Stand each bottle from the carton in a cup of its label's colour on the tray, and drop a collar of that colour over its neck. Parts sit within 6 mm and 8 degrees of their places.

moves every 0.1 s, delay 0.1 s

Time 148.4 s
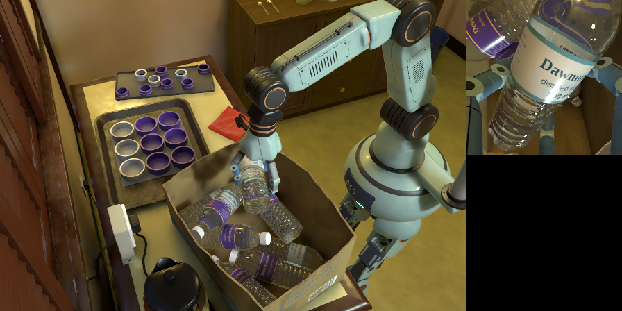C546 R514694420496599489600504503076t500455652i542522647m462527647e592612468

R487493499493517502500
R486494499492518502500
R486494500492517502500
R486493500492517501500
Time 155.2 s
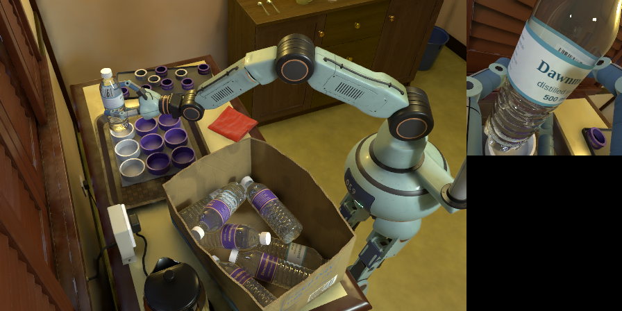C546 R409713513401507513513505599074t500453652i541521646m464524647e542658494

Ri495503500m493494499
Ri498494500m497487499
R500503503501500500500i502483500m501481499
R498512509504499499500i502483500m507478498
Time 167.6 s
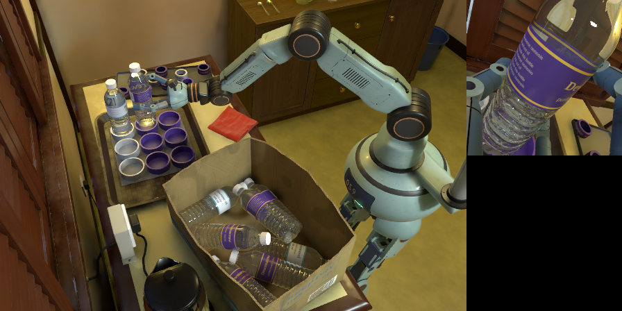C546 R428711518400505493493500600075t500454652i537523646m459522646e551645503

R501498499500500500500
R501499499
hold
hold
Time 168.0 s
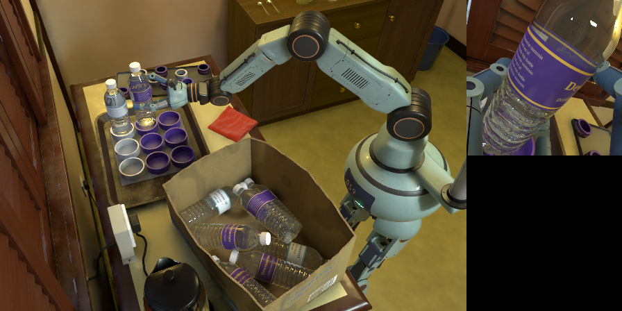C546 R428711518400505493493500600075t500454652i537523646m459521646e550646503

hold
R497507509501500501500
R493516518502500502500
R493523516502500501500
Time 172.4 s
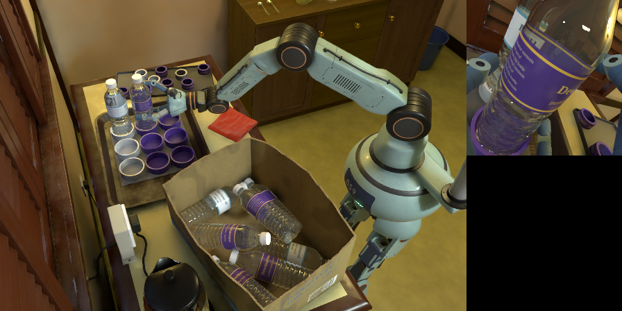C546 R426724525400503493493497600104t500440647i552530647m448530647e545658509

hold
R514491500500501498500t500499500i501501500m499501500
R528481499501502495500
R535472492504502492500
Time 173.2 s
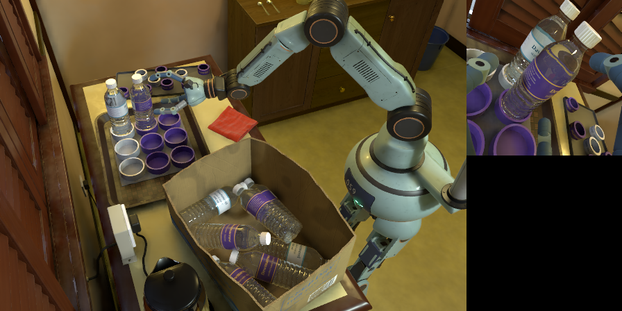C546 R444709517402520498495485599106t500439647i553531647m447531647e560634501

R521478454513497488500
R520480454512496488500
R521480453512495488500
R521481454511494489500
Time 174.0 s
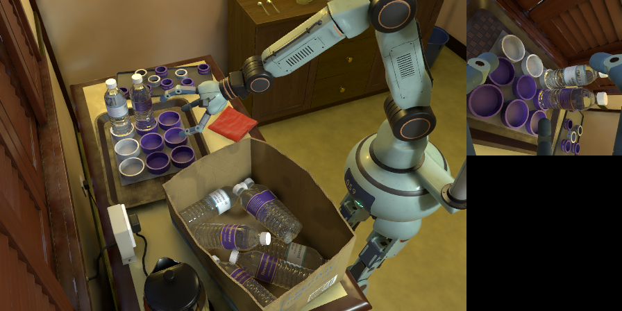C546 R463692477415552496470457585106t500439647i553531647m447531647e588612482

R525483456507488489500
R526485457506486488500
R526488459504485488500
R526489462503484489500
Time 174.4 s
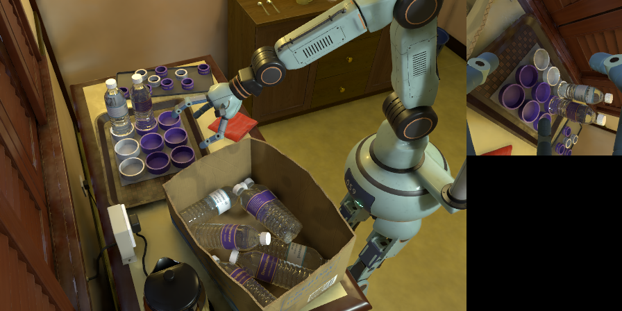C546 R475686459426566488448455572106t500439647i553531647m447531647e599608479

R526489466502484490500
R526490468501484491500
R526491469501483490500
R526491471500483491500
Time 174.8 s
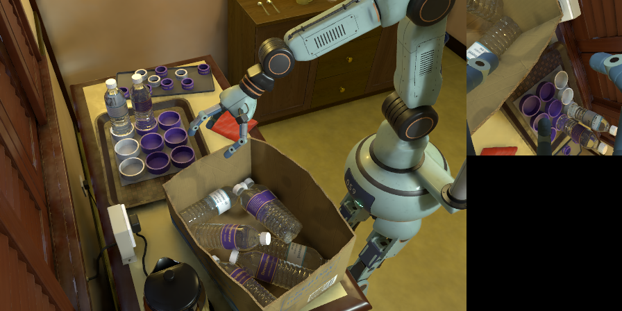C546 R486682446439575477429460558106t500439647i553531647m447531647e605606479

R525492474499484491500
R524493476499483491500
R524494476499483491500
R524495477498484492500
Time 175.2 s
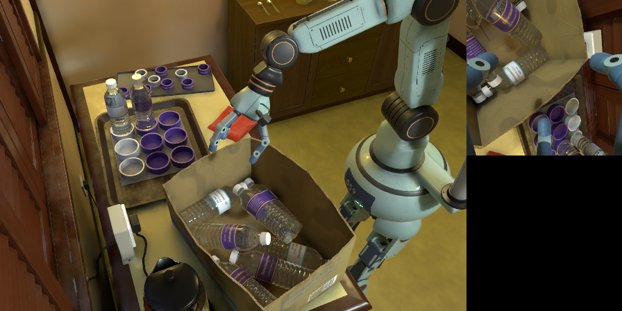C546 R500678432459583462410472534106t500439647i553531647m447531647e607606479

R525495477498483492500
R526494478498483492500
R525495479498483492500
R524495479497483492500
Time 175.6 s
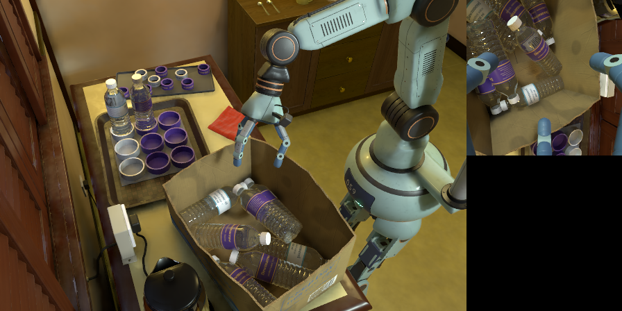C546 R512676422480586453402483511106t500439647i553531647m447531647e607606478

R524495479497483492500
R526495480497483492500
R526496481497483492500
R524496482497484492500
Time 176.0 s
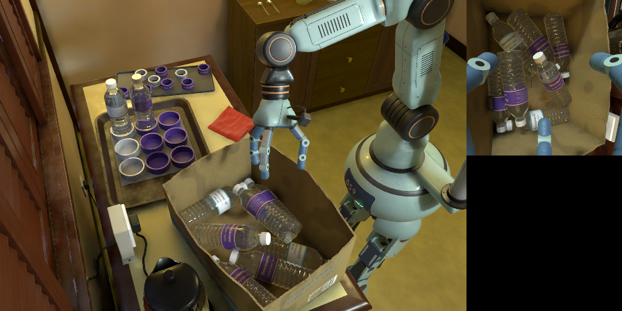C546 R522674414500585448401494489106t500439647i553531647m447531647e604607476

R521496484497486493500
R513498490498491495500
R505499496
hold
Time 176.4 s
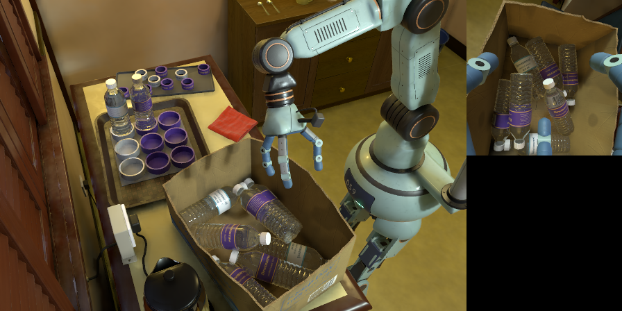C546 R532672407519582447405502469106t500439647i553531647m447531647e600608474

R500500500500500500500
hold
R498501502502505498500
R496502503504511496500
R495503504506515495500
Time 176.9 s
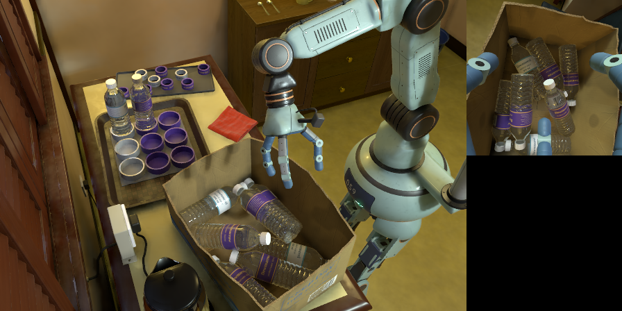C546 R532672407519583447404504472106t500439647i553531647m447531647e600608474

R495503504507516495500
R495503504506517495500
R495503505506517494500
R495504505506517494500
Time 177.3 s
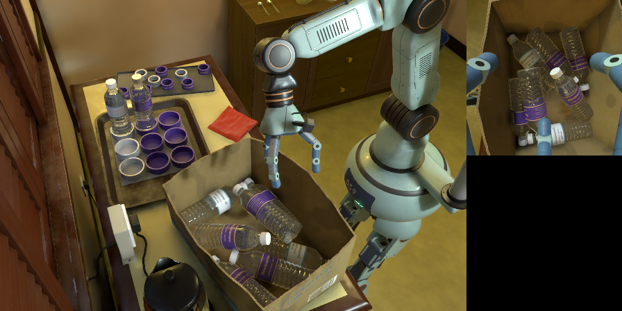C546 R529674409513586451401513496106t500439647i553531647m447531647e601608474

R495504504506517495500
R496504504507517495500
R496504505507517494500
R496504505506517495500
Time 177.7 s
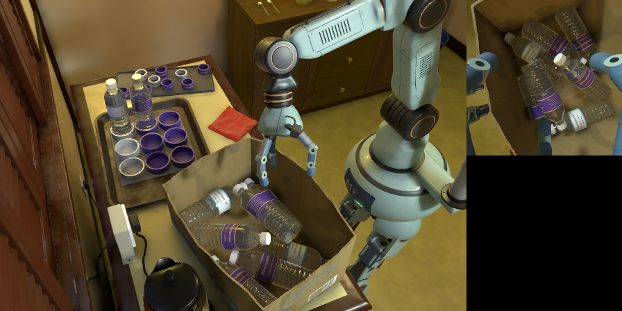C546 R527675411509589455404520520106t500439647i553531647m447531647e601608474

R495504505506518495500
R496504505506518495500
R496505505506517495500
R496505505506517495500
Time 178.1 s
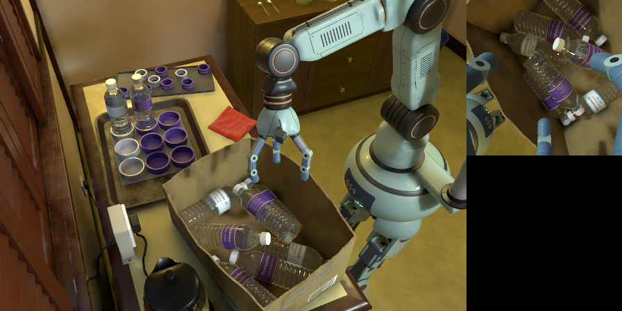C546 R525677414505593463417524550106t500439647i553531647m447531647e601608473

R496505505506517495500
R497505505506517495500
R497506504506518495500
R497506504506518495500
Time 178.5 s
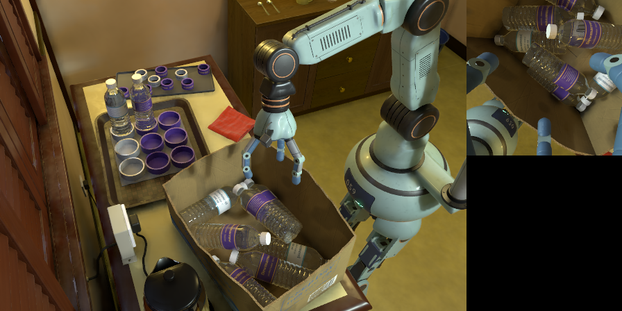C546 R523679416503595470434525571106t500439647i553531647m447531647e600609472

R497506505506517495500
R497506505506517496500
R497506505506517496500
R497506505506517496500
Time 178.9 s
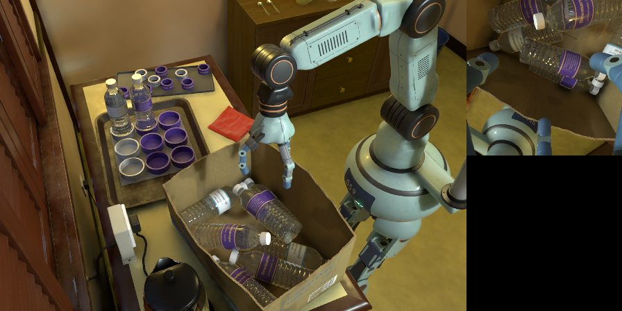C546 R522682418503597477455522586106t500439647i553531647m447531647e598609471

R498506505506518496500
R498506504506517496500
R498507504506517496500
R498508504506517496500
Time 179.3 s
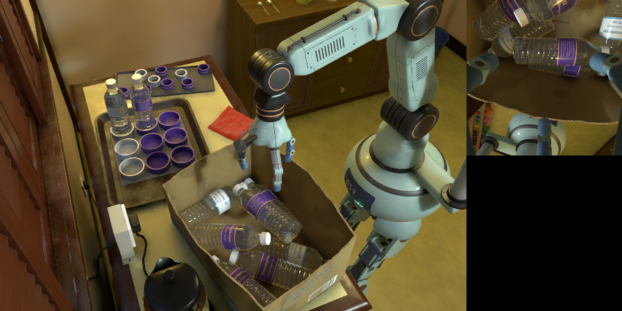C546 R521685420504599485484515597106t500439647i553531647m447531647e595610470

R498507505506517496500
R498507505506518496500
R498509505506518496500
R498509504506517496500
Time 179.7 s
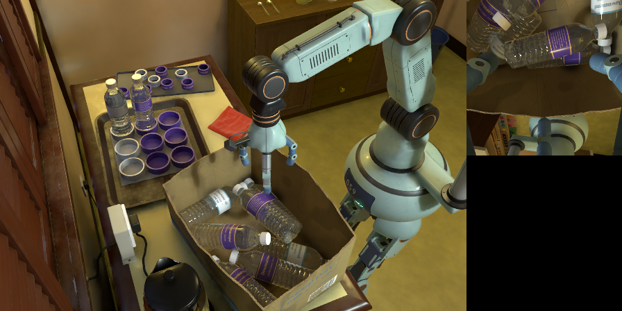C546 R520688423508599492511507599106t500439647i553531647m447531647e592612468

R498509504506517496500
R499510504506517496500
R499512505506518496500
R498513504506517497500
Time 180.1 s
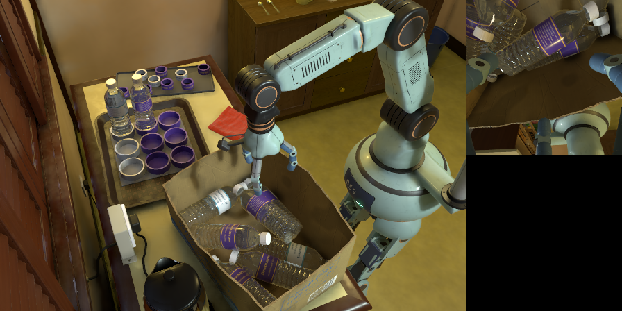C546 R520692425512599499537497593106t500439647i553531647m447531647e588614466

R498514504507517497500
R499516504507517496500
R498519504507517496500
R498519504506515497500
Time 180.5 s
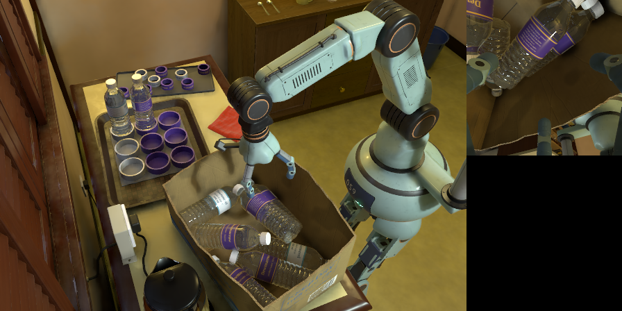C546 R519699427518598504560485579106t500439647i553531647m447531647e584617463

R498518503505513497500
R499512502503507498500
R500504500501502500500
R501500500
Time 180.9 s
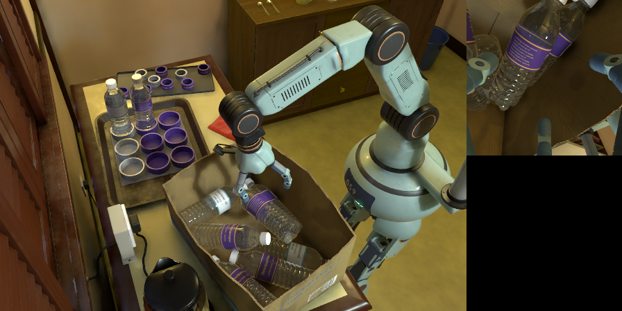C546 R518706428524597508572477565106t500439647i553531647m447531647e579620462

hold
R501502499
R508513491
R515526484
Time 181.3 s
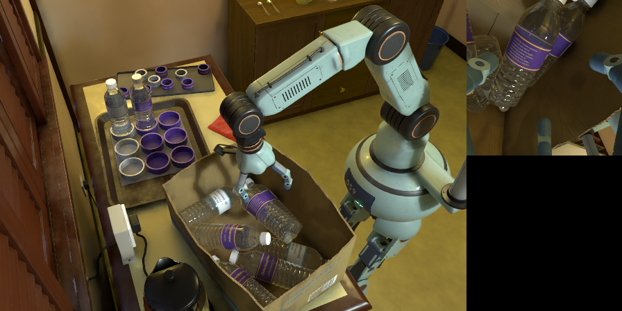C546 R519706428523597508572478565106t500439647i553531647m447531647e579620462

R514536486
R509540492500501500500
R504536498
R502529501
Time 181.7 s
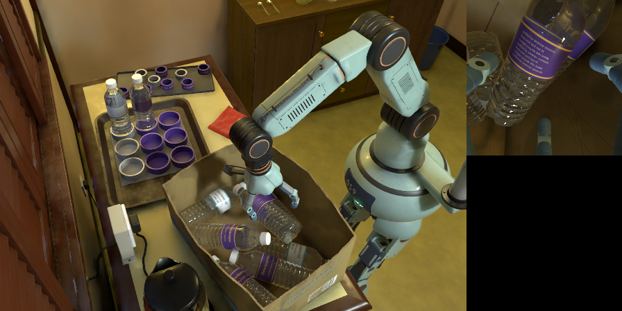C546 R524721423523597508573477565106t500439647i553531647m447531647e578622458

R501517501
hold
hold
R500500500
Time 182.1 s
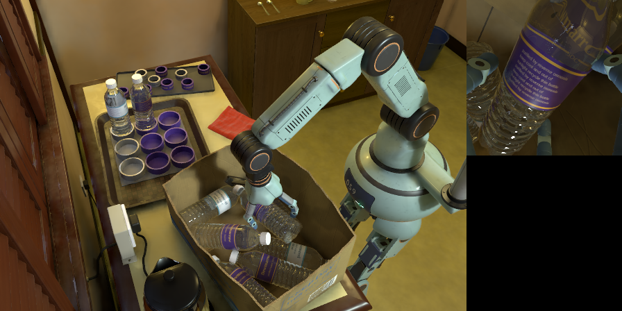C546 R525729423523597508573478565106t500439647i553531647m447531647e576624457

Rt500513500i491495500m509494500
Rt500527501i486492500m514492500
Rt500518504
Rt500518502
Rt500520500i495496499m508494499
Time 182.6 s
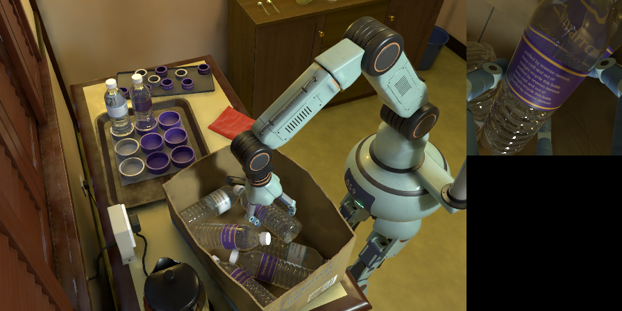C546 R525729423523597507573478565083t500452648i544526647m456526647e576624457

Rt500525498i494494499m510490499
Ri492492498m513486498
Ri490488497m514482497
Ri489486497m514479496
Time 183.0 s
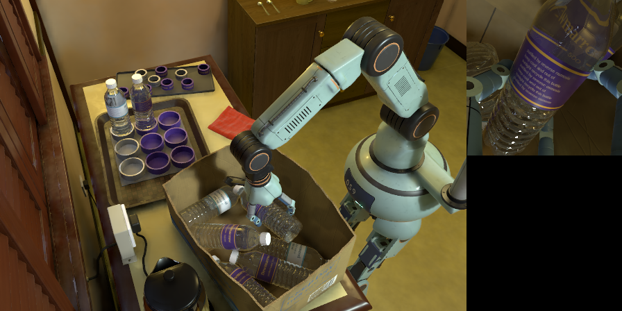C546 R524729422523597507573478565078t500456652i541526647m459527647e576624457

Ri488483496m512477495
hold
hold
hold
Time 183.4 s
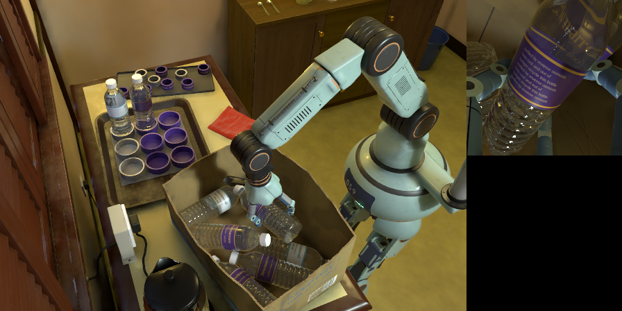C546 R525729423523597507573478565076t500454652i539523646m460523646e576624457

R501489501500500501500
R501477501501499502500
R500466501501499504500
R499459502500499506500
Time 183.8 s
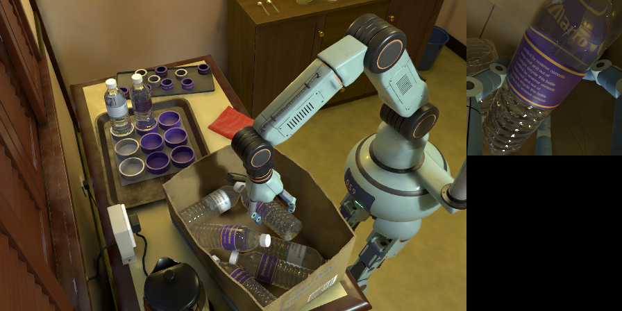C546 R525726423522597508573478565076t500453652i539523646m460523646e578622458

R496455506500498509500
R494457509501497510500
R496473506501498506500
R499491502500499502500
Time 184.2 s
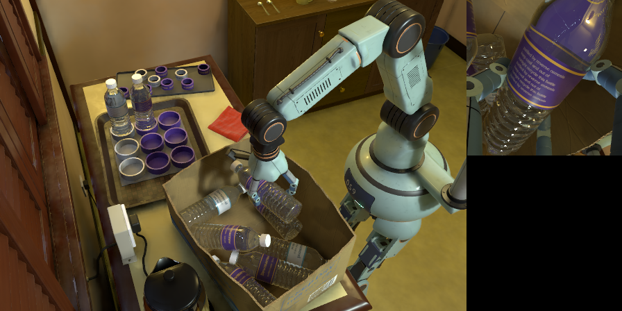C546 R523709425511599509573486567076t500453652i539523646m460522646e588615463

hold
R500499500
hold
hold
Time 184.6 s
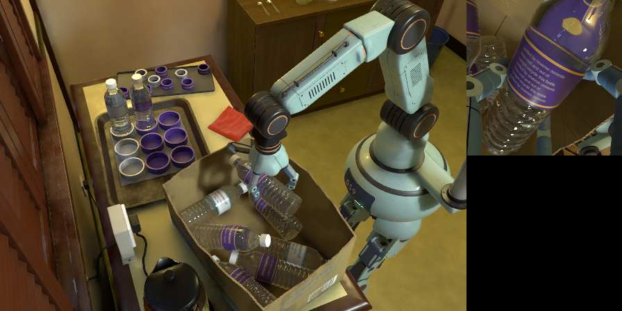C546 R523705426508599509572488568076t500453652i539523646m460522646e589614463

hold
R500499500
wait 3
R496486508500497505500
R490473517500494511500
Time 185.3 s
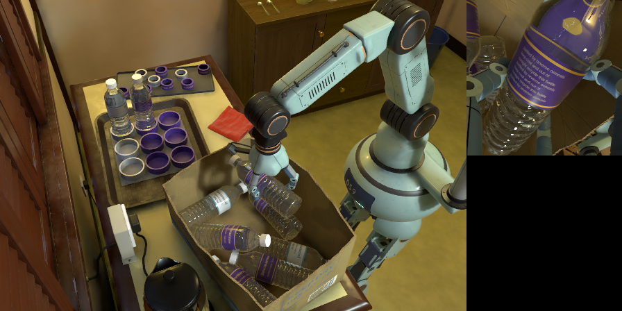C546 R522704426507599510572488568076t500453652i539523646m460522646e589615463

R485466525500492514500
R480466532500492515500
R477470536501492515500
R475474538501492515500
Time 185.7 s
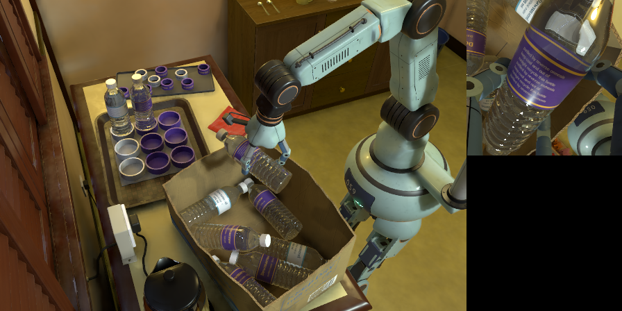C546 R514691438485598509565503576076t500453652i539523646m460522646e598609470

R473477539502493515500
R473479540502493515500
R472482541502493516500
R472485541503494516500
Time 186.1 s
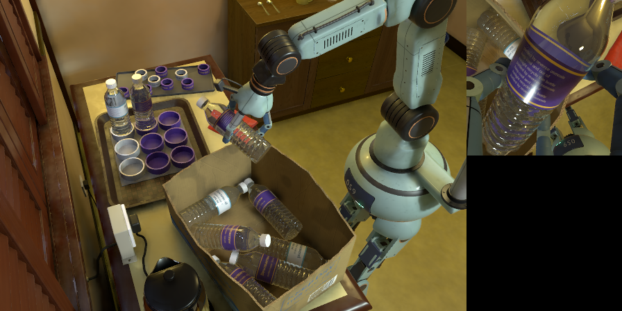C546 R503682453466594509555513583076t500453652i538523646m460522646e605607477

R471490542504494516500
R470495542504493515500
R469502542504493516500
R469508543505494516500
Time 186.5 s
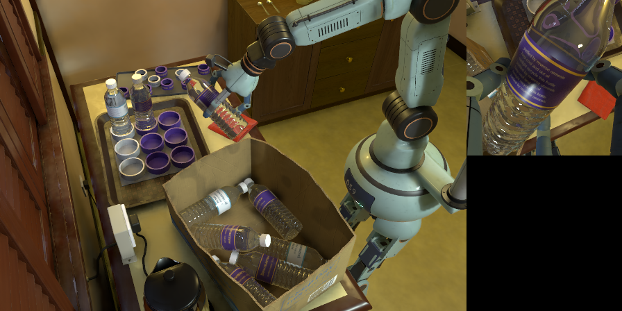C546 R489678471445583508543520588076t500453652i538523646m459522646e608606480

R470513541506494516500
R471515539506495516500
R478514531505496514500
R485511522504497510500
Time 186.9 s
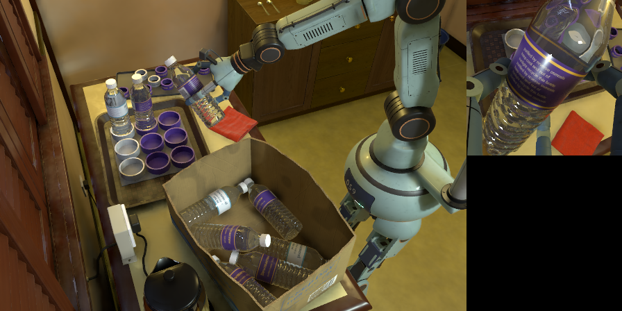C546 R474683491425565508528521594076t500453652i538523646m459522646e603607482

R488510516503498508500i502499501m503501500
R488510516503498508500i503498502m505501500
R485513522505498510500i504496502m507500500
R480518529507498514500i503488501m509490500
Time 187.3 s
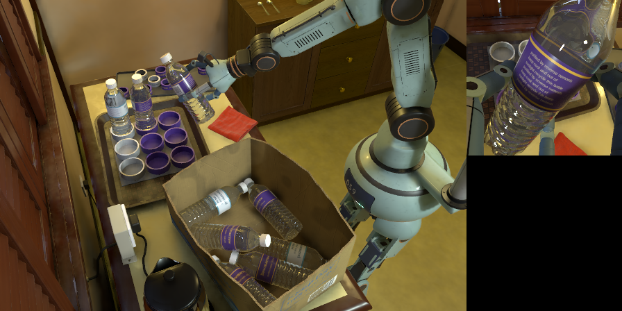C546 R468688498416554508522519596078t500460652i540530647m460531647e597609484

R477522532508499516500i500481500m509480499
R478524531509499516500i495479498m511476498
R480523529510499516500
R481523528510500517500
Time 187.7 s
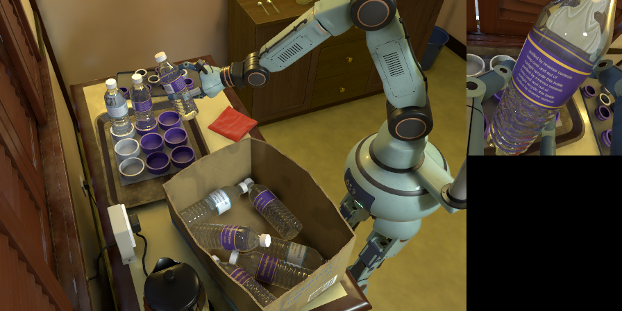C546 R458697512406533512516511598076t500458652i542525648m462529647e582615489

R484522525509500515500
R487520522508500514500
R489516518507500512500
R492513514506501510500
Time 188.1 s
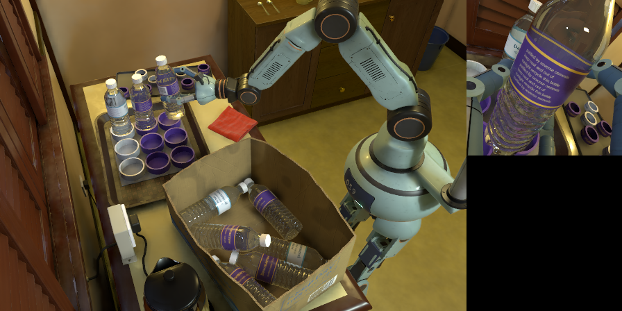C546 R451706522401510514514502599076t500456652i541524648m461527647e565628497

R495509509504501507500
hold
hold
hold
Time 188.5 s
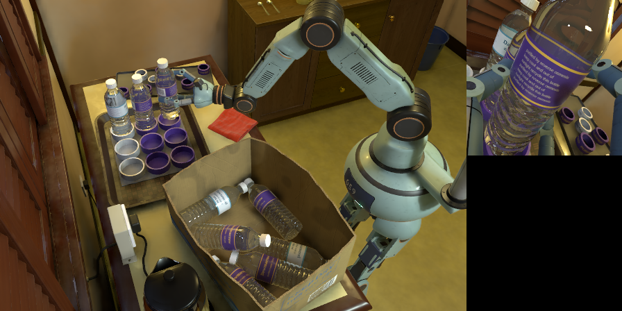C546 R449709525401501515515498599076t500456652i541524648m461527647e558636500

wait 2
R500498500
hold
R500498500
hold
